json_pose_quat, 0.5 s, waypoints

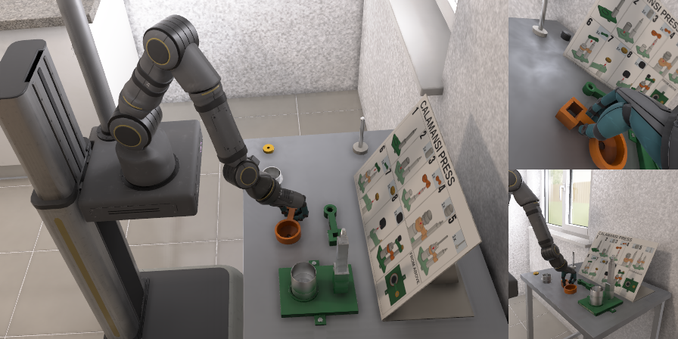R 412 -115 850, 3 17 -99, 99 -17 0, 11, tips 14 24 106, 18 47 105, 3 46 105. Base. Camera 383 -985 1896, -4 70 -71, 100 -1 -8
{"arm": {"position": [0.412, -0.115, 0.850], "rotation": [0.056, -0.762, -0.642, -0.064], "gripper": 0.011, "thumb": [0.014, 0.024, 0.106], "index": [0.018, 0.047, 0.105], "middle": [0.003, 0.046, 0.105]}, "base": [0.000, 0.000, 0.000]}

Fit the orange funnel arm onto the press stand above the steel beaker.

{"arm": {"position": [0.397, -0.136, 0.927], "rotation": [0.053, -0.784, -0.615, -0.068], "gripper": 0.000, "thumb": [0.012, 0.047, 0.098], "index": [0.017, 0.038, 0.102], "middle": [0.004, 0.038, 0.100]}}
